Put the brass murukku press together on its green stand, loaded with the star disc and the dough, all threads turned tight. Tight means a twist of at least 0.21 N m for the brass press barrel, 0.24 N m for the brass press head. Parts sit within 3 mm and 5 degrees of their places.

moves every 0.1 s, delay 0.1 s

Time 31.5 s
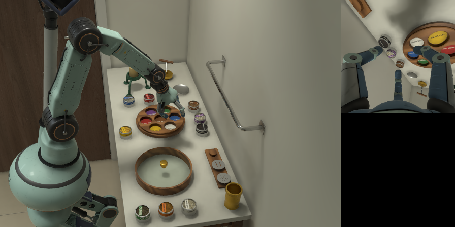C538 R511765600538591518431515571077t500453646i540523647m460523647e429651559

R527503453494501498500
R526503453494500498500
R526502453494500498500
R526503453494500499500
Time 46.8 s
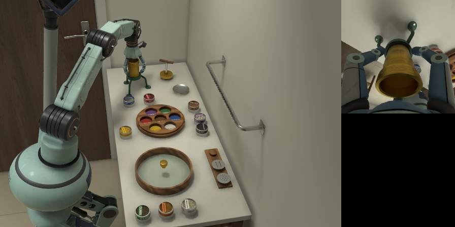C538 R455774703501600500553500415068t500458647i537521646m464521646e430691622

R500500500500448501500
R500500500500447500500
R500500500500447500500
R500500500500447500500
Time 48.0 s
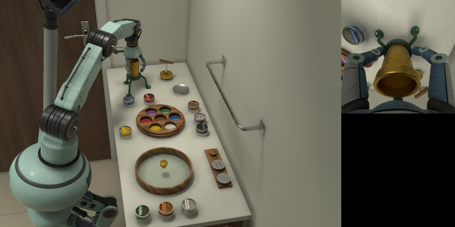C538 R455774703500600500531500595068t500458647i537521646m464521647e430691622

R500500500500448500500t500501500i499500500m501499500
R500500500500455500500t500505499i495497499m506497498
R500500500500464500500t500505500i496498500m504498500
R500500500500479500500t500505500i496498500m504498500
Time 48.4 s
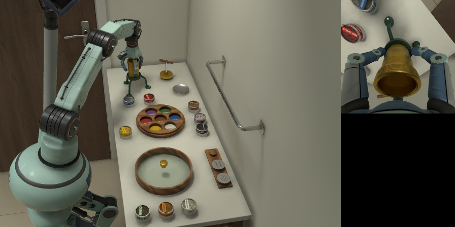C538 R455774703500600500461500592062t500461646i534520646m467519646e430691622

Rt500504501i497498501m503498501
R500500500500500500500t500499500i497498500m504498500
Ri496498500
R500500500500501500500t500513496i486492495m514491495
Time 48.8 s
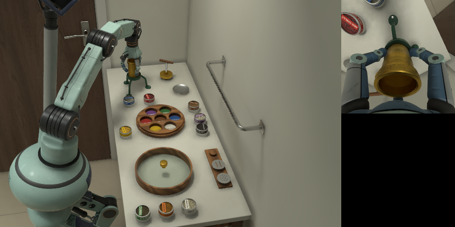C538 R455774703500600500451500587056t500463647i531518647m470518647e430691622

R500500500500503500500t500526491i472484487m528484486
R500500500500515500500t500533485i463478477m538478476
R500500500500529500500t500531487i465480480m535479479
R500500500500541500500t500528489i467481482m532480482
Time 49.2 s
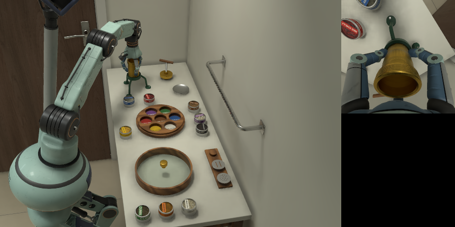C538 R455774703500600500466500594051t500466646i529517646m473517646e430691622

R500500500500548500500t500527489i469482483m530480483
R500500500500552500500t500525490i470483485m529481484
R499500500500553500500i471484486m528481485
R499500500500553500500t500524491
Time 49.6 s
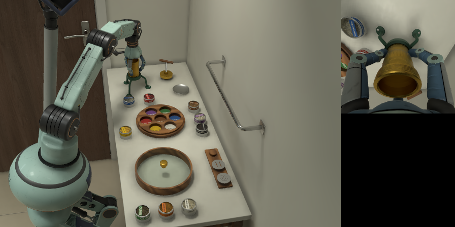C538 R455774702500600500536500593051t500466646i529517646m472517646e430692622

R499500500500552500500m528482486
R499500500500552500500
R499500501500553500500
R499500501500552500500
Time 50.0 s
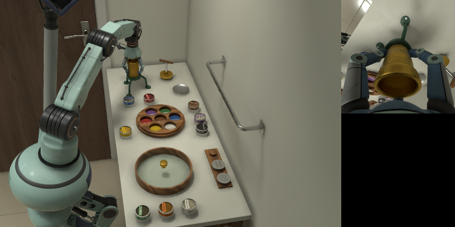C538 R455775702500600500591500541051t500466646i528517646m472517646e430691622

R499500501500552500500t500523492i473484487m527483486
R499500501500552500500
R499500501500553500500t500522492i474484487
R499500501500553500500m526483487
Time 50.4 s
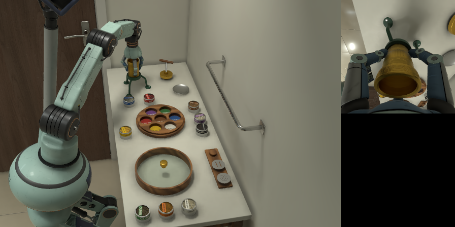C538 R455775702500600500594500465051t500466646i528518646m472518646e430691622

R499500501500553500500t500521492i475484488
R500500501500552500500
R500500501500552500500
R499500501500546500500
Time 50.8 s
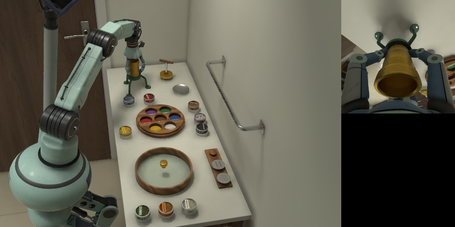C538 R455775702500600500541500409051t500466646i528518646m472518646e430691622

R499500501500536500500
R500499501500521500500
hold
hold
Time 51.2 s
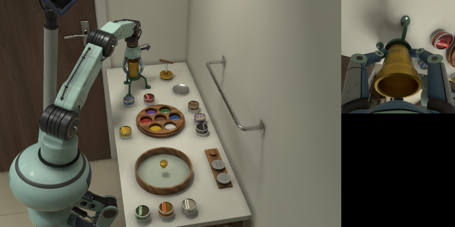C538 R455775702500600500498500400051t500466646i529518646m472518646e430691622

Rt500516495i479488492m520486491
R500500501500500500500t500506499i493496498m507495498
Rt500499500i501500500m499500500
R500500501500498500500t500497500i502501500m498501500
R500500501500486500500t500495500i503502500m496502500
R500500500500472500500
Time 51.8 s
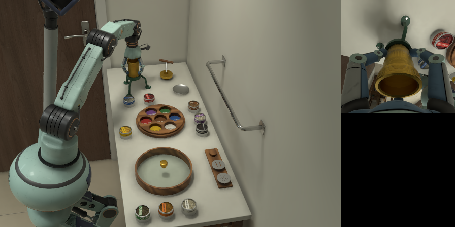C538 R455775702500600500501500400057t500464646i531519646m470520646e430691622

R500500500500459500500t500499500
R500500500500450500500t500499500i502500500m498500500
R500500500500447500500m498500500
R500500500501448500500
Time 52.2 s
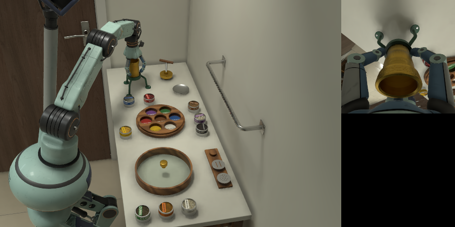C538 R455775703500600500561500420062t500461646i533520646m467520646e430692622

R500500500501447500500t500499500i501500500
R500500500500447500500
R500500500500447500500
R500500500500447500500
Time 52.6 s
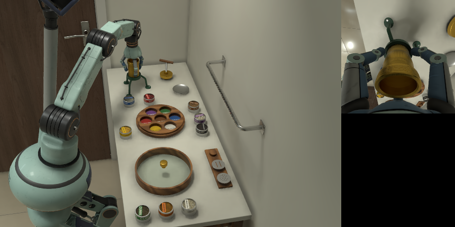C538 R455775703500600500599500487064t500460646i534520646m466521646e430691622

R500500500500448500500
R500500500500448500500
R500500500500448500500
R500500500500448500500
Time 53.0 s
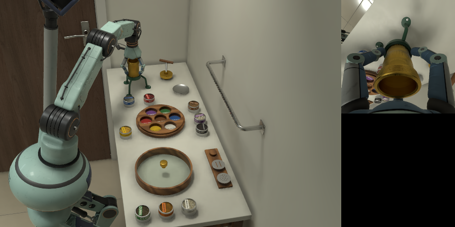C538 R455775703500600501579500561064t500460646i534520646m466521646e430691622

R500500500500447500500
R500500500500447500500
R500500500500447500500
R500500500500448500500
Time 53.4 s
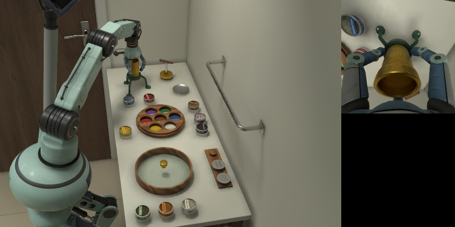C538 R455775703500600500512500599064t500460646i534520646m466521646e430691622

R500500500500455500500
R500500500500465500500t500504500i496498500m504497500
R500500500500480500500
Rt500504500i496498500m504497500
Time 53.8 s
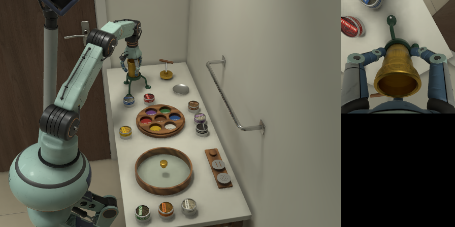C538 R455775703499600500453500588060t500462646i533519646m467519646e430691622

Rt500504500i496498500m504498500
Rt500506499i493496498m507496498
R500500500t500518494i478487491m522487490
R500500500500503499500t500529488i466480481m535480480
R500500500500515499500t500530487i465479479m535479479
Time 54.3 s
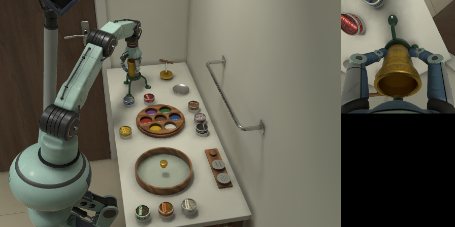C538 R455775703499600500451500587052t500465646i529517646m471517646e430691622

R500499500500529500500
R500499500500541500500t500530487i465479479m535478479
R500499500500549500500
R500499500500553500500
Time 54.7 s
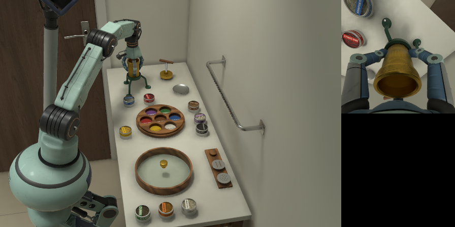C538 R455775703500600500488500599051t500466646i528517645m472517646e430691622

R500499500500553500500
R499499500500552500500
R499499500500553500500
R499499500500554500500
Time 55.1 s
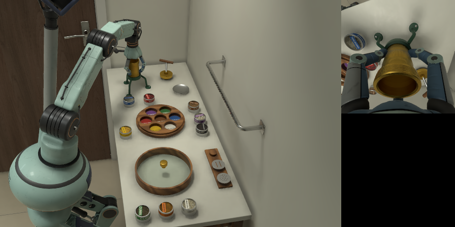C538 R455775703500600500562500578051t500466646i528517645m472517646e430692622

R499499500500553500500
R499499500500552500500
R499499501500553500500
R499499501500553500500
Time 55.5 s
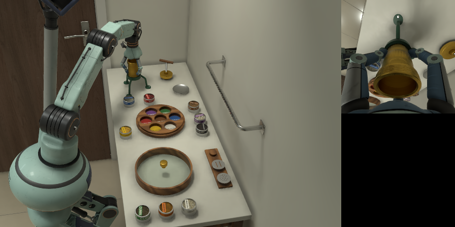C538 R455775702500600500599500510051t500466646i528517645m472517646e430691622

R499499501500553500500m535477478
R499499501500549500500
R499499501500544500500
R499499501500538500500
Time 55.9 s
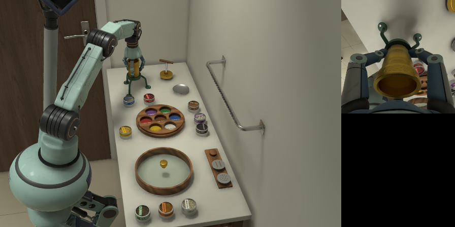C538 R455775702500600500578500438051t500466646i528517645m472517646e430691622

R499499501500533500500
R499499502500527500500
R500499502500521500500i463481478m532474478
R500499502500515500500
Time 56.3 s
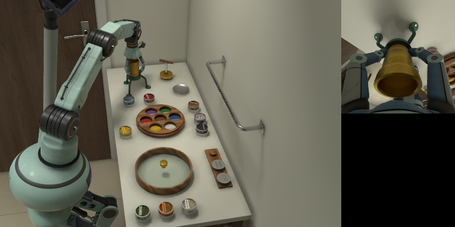C538 R455775702500600500540500408051t500466646i530515646m474519646e430691622

R501499502501511500500i460484478m530471479
R501499502501507500500
Ri459486478m529469479
Ri458488478m528468478
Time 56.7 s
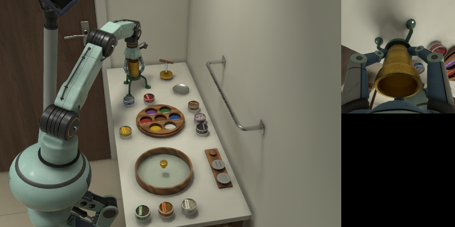C538 R455775702500600500525500403051t500466645i532512645m475521646e430691622

hold
R500499501500502500500i458489478m528467478
R500499501500506500500
R500499501500509500500i457490478m527466478
R500499501500508500500i457491478m527465477
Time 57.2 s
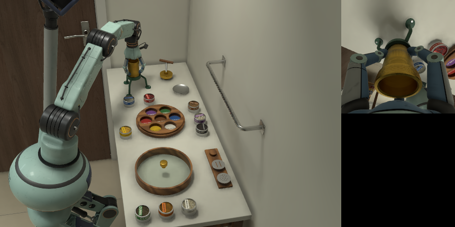C538 R455775702500600500521500402051t500467645i531512645m475521646e430691622

hold
Ri456494478m527464477
hold
Rt500523491i464493484m524471483
R500499501500501500500t500508498i488497497m509491497
R500499501500500500500t500499500i501500500m499500500
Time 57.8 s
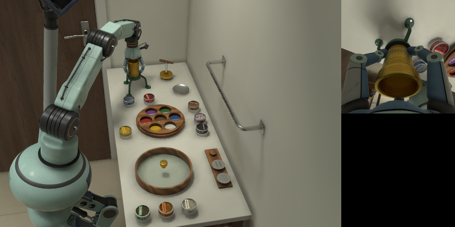C538 R455775702500600500518500402051t500467645i532511645m475521646e430691622

Rt500497500i502502500m498501500
R500499500500500500500t500495500i503502500m496501500
R500498500t500482500i513512500m482506500
R500495500t500485501i512513501m481504500
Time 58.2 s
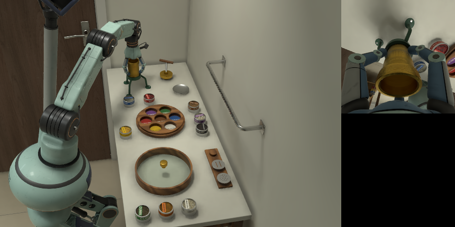C538 R455774702500600500519500402066t500458646i538515646m468525646e430691622

R500488500i508510500m487502500
R500480500
R500467500m499499500
R500457500501499499500i500501500
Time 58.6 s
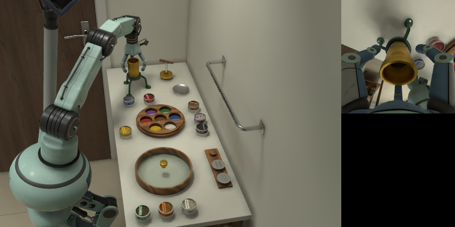C538 R455768703500600500519500402088t500449647i545525646m455527646e429690621

R503456498502495499500
R508463495504491498500
R519478491509485495500
R527492486512481492500
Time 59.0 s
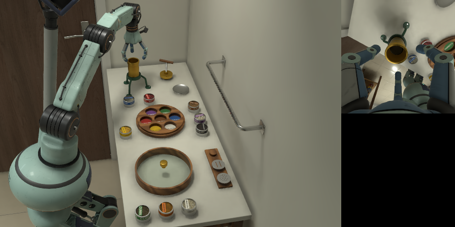C538 R457751702502600505529505404088t500449647i545526646m455526646e428684617

R530501483512478490500
R530507484512477488500
R528510485510477486500
R528510485506476486500
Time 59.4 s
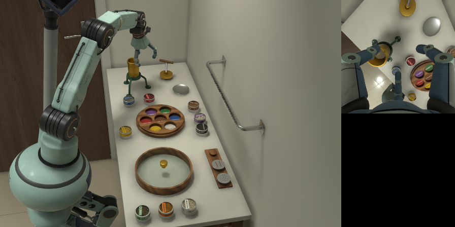C538 R471752695513596526560513421088t500449647i545526646m455526646e431671603

R529509486501475487500
R531510486496475488500
R531511486494474489500
R532511486493474489500
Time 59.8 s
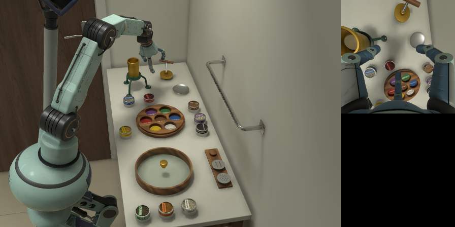C538 R484756689520593532586499449088t500449647i545526646m455526646e434668596

R533511485493474489500
R533511484493475489500
R535512483492475490500
R534512484492477491500
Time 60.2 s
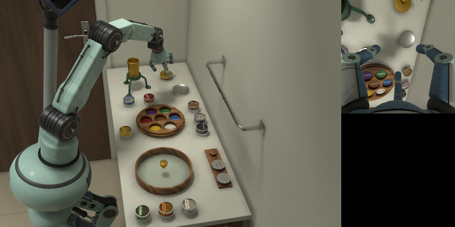C538 R498761682522593530597481487088t500449647i545526646m455526646e440670595

R527511488494483493500
R518509492497489495500
R509505496499495497500
hold
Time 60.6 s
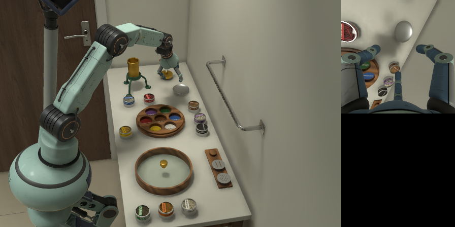C538 R509765678524593529595472510088t500449647i545526646m455526646e445674595

hold
hold
B500501500
B500505500
B500510500
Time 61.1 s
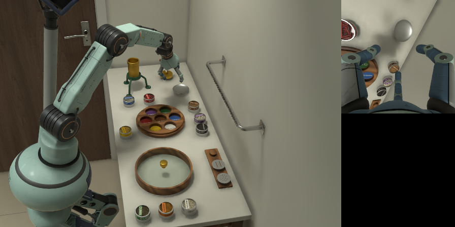C538 R509765678524593529595472511088t500449647i545526646m455526646e445674596

B500515500
B500520500
B500525500
B500528500
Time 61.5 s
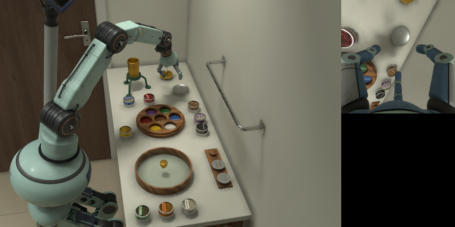C538 R508765685524593529595472511088t500449647i545526646m455526646e444674601

B500532500
B500534500
B500535500
B500537500
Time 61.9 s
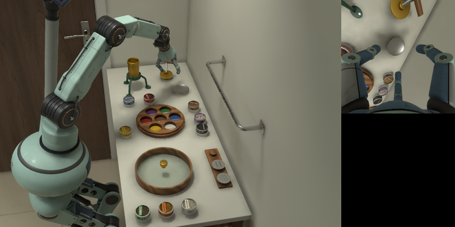C538 R505765699524593529595472511088t500449647i545526646m455526646e442674615

B500536500
B500536500
B500535500
B500532500
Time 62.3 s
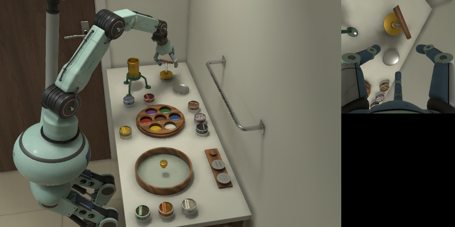C538 R502765714524593529595471511088t500449647i545526646m455526646e438674630

B500530500
B500527500
B500522500
B500518500
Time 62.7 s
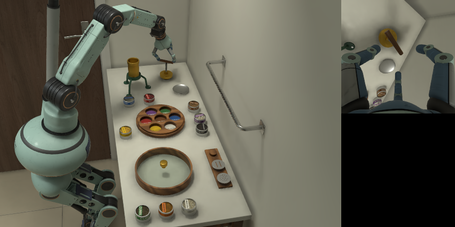C538 R499765727524593529595472511088t500449647i545526646m455526646e436674643

B500513500
B500508500
hold
hold
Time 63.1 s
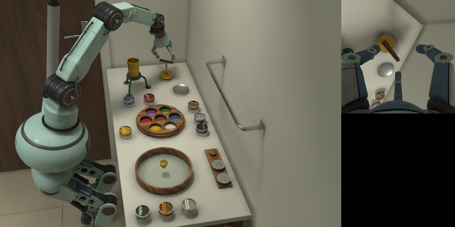C538 R498765732524593529595472511088t500449647i545526646m455526646e435674649

R500501499
R499509501
R498518502498499501500
R499530502493499506500
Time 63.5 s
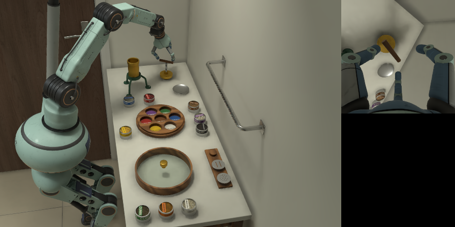C538 R498768732524593529595472511088t500449647i545526646m455526646e435674650

R501538502489499510500i499500500m501500500
R502543502486500511500t500508499i489494499m511494499
R501542502486500511500t500503500i497498500m503498500
R501538501488500510500t500513499i485492498m514491498
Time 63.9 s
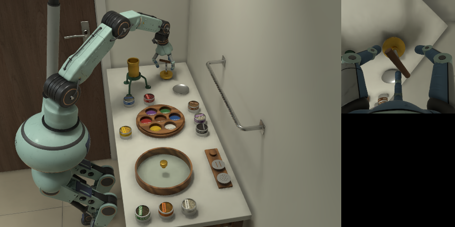C538 R498784732510599512598488515077t500453646i540523646m460523646e441688659

R501531501490500508500t500498501i503502501m497501501
R500521501494500505500
R499514500t500500501i501500501m499501501
R500507499t500511498i487493498m513493498
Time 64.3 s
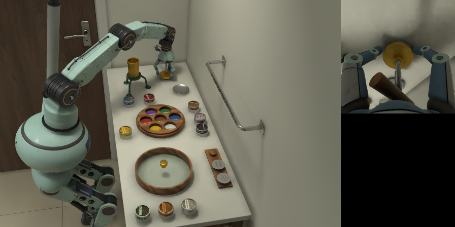C538 R498796732500600500599500516077t500453647i540523647m460523647e446707667

Rt500504500i496498500m504498500
R500500500500501500500t500507498i491495498m509495498
R500500501t500519495i477487492m523487492
Rt500529490i464480484m536480484
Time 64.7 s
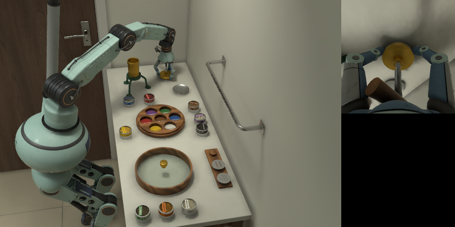C538 R498797732500600500599500515068t500458646i537521646m463521646e446708667

Rt500527491i466481485m534481485
Rt500524493i469483488m531482488
Rt500522494i471484490m529483489
R500498500t500520494i473485490m527484490
R500491500t500520495i474485491m527485491
R500481500501498499500t500519495i475486491m526486491
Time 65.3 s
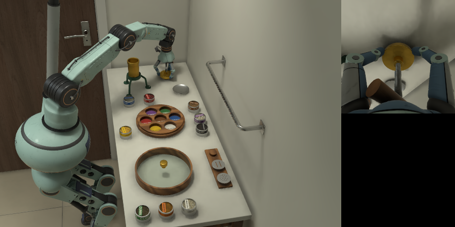C538 R498797732500600500599500515067t500459646i536521646m463521646e446708667

R499467499503495497500i475486492
R498455498505492496500m525486491
R494448495506490494500i475487492
R488448491506488493500
